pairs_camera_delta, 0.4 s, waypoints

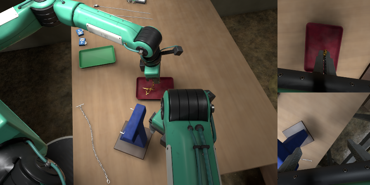R 90 134 534, 4 50 86, 79 52 -34, 110. L 70 -50 780, 21 50 84, -10 86 -49, 3. Camera 1530, -4 -50 -86

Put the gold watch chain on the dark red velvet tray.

R: position x=+0 y=+0 z=+0 rotation rx=+0.0 ry=+0.1 rz=+0.0 | L: position x=+26 y=+19 z=+33 rotation rx=+0.0 ry=+0.2 rz=-0.1 grip=-3
